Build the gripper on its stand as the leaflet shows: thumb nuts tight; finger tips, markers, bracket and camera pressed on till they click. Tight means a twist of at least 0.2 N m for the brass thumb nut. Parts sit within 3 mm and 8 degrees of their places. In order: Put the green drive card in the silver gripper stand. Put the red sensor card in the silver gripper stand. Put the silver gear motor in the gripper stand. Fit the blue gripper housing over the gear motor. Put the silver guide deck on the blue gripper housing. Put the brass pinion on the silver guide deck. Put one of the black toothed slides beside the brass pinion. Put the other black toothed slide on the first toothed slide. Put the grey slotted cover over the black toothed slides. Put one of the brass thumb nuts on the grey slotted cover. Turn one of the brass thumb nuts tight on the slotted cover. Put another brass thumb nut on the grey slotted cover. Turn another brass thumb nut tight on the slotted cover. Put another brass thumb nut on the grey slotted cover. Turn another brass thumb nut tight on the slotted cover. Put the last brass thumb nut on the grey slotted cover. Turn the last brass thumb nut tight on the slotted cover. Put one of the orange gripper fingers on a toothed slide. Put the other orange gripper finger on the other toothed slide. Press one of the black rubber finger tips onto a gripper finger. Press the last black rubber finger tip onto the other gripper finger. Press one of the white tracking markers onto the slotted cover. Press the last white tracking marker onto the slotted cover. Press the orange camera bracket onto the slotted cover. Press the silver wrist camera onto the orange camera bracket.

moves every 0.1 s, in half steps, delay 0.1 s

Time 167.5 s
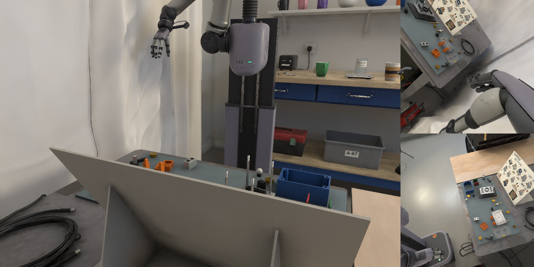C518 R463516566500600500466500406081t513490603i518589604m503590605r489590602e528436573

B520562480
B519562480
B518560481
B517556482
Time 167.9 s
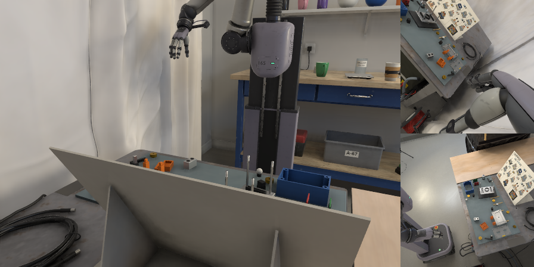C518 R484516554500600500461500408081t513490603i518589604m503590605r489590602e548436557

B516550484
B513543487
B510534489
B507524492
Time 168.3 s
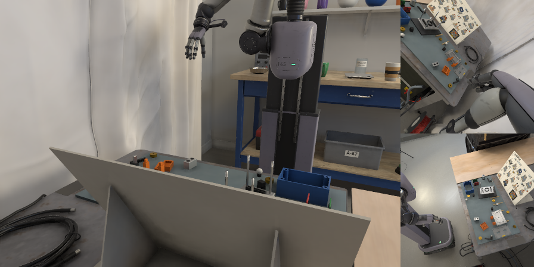C518 R500516544500600500457500410081t513490603i518589604m503590605r489590602e565436544

B504513496
B503505499
B506506500
B513514500
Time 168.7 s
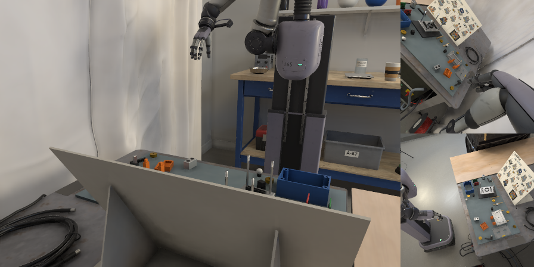C518 R503516542500600500455500410081t513490603i518589604m503590605r489590602e570436539

B520524500
B527532500
B532538500
B536542500
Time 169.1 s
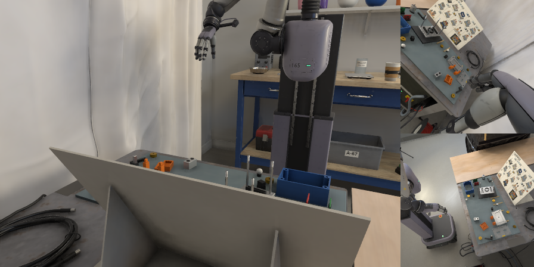C518 R509516528500600500456500410081t513490603i518589604m503590605r489590602e575436528

B540546499
B542549499
B543550500
B542549500
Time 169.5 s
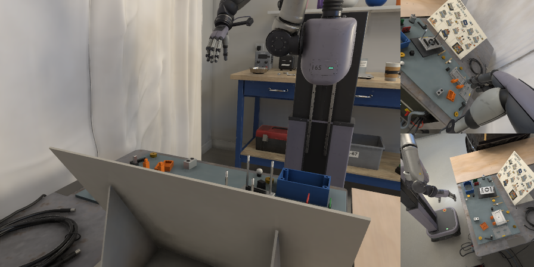C518 R519516503500600500455500411081t513490603i518589604m503590605r489590602e585436503

B540547500
B537544500
B534540499
B529534499
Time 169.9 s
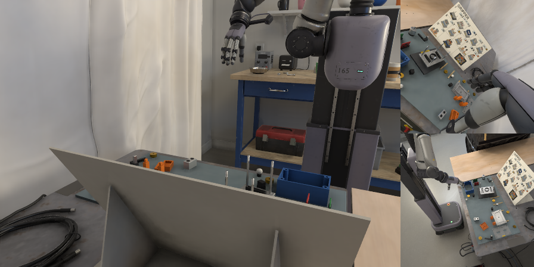C518 R530516478500600500455500411081t513490603i518589604m503590605r489590602e595436478

B523526500
B516518500
B508510500
hold
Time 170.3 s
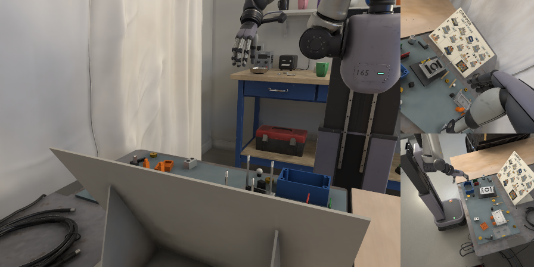C518 R535516465500600500455500411081t513490603i518589604m503590605r489590602e602436463

hold
hold
hold
hold
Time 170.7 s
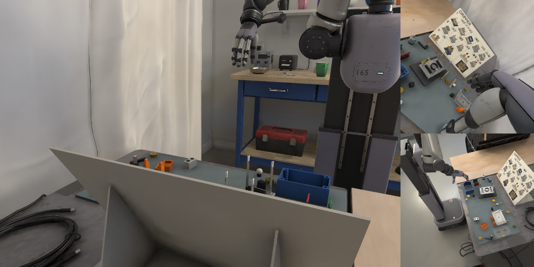C518 R535516466500600500455500411081t513490603i518589604m503590605r489590602e602436463

hold
hold
hold
B500503500
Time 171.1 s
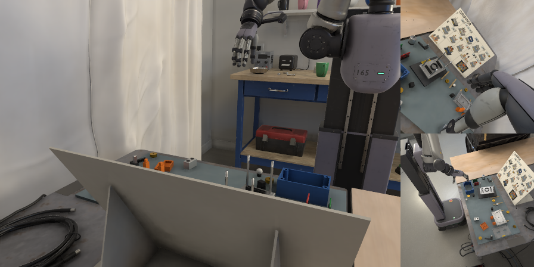C518 R535516466500600500455500411081t513490603i518589604m503590605r489590602e602436463

B499513500
B498525500
B497528500
B498519500
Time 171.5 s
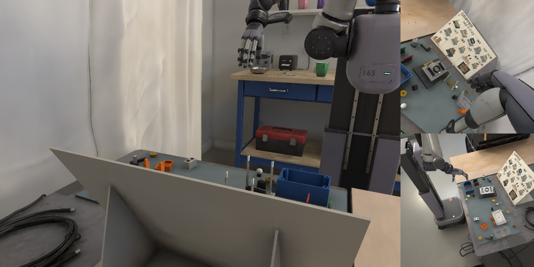C518 R542516463500600500455500411081t513490603i518589604m503590605r489590602e607436460

hold
hold
hold
hold
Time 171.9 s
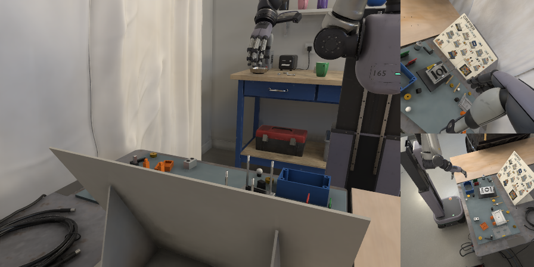C518 R544516462500600500455500411081t513490603i518589604m503590605r489590602e612436459

hold
hold
hold
hold
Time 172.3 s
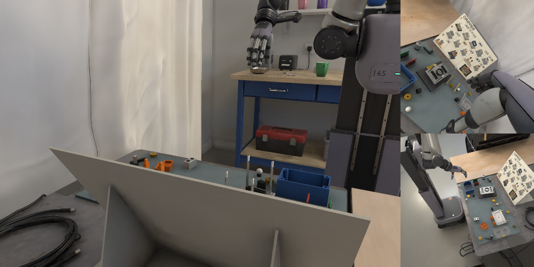C518 R545516462500600500455500411081t513490603i518589604m503590605r489590602e612436459

hold
Ri501500500r500493501
Rm501500500r500468497
Ri502500500m502500500r501447476
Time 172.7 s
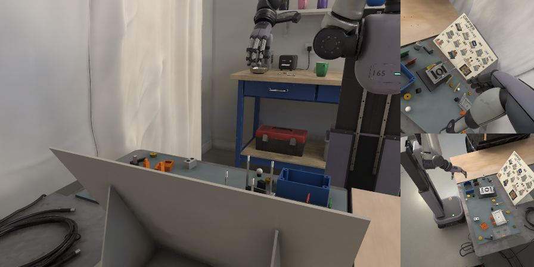C518 R545516462500600500455500411081t513490603i518589604m503590605r489586603e611436459

Rr502453458
Rr502474460
Rr501493476
hold
